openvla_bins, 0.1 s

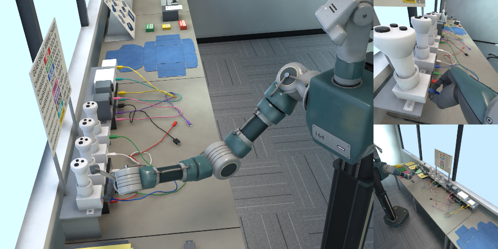R -261 239 1484, -44 72 53, 8 -56 82, 1, tips 18 35 124, 16 58 125, 7 45 63, -10 43 56, -22 42 51. Base. Camera 1168, -5 -82 -57

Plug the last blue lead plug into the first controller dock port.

129 128 128 128 123 126 0 128 127 128 128 128 128 128 128 128 128 128 128 128 128 128 128 128 128
